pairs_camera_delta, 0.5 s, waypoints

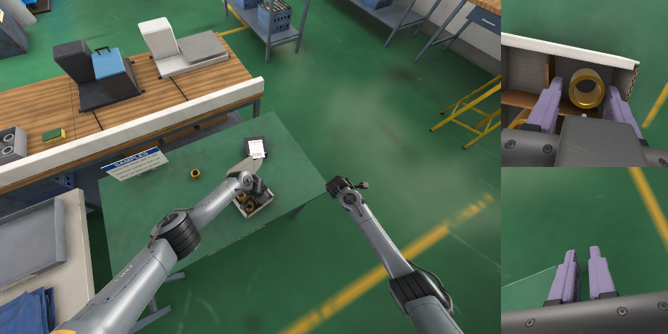R 440 130 887, 52 26 81, 25 86 -44, 16. L 49 144 932, 17 32 93, 61 71 -36, 54. Base. Head 0 63. Camera 1745, 0 -45 -89

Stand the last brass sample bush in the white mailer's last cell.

R: position x=+0 y=+0 z=+0 | L: position x=+1 y=+1 z=-1 rotation rx=+0.0 ry=+0.0 rz=-0.1 grip=-6 | base forward=+0 left=+0 turn_left=+0.0 | head pan=-0.1 tilt=+0.0
